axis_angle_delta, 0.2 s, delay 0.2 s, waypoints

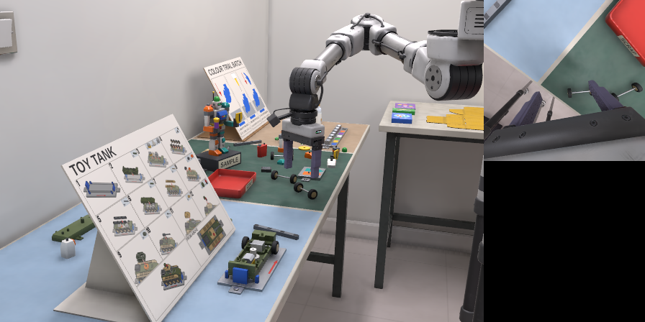R 580 80 96, 0 1 -100, 83 -55 0, 90. Base. Camera 254 1427 520, 33 -90 -28, -94 -34 1

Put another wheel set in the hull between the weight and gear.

position: -0.1 -6.5 -2.0; rotation: -0.04 -0.02 -1.00 7.2
base: 0.0 0.0 0.0
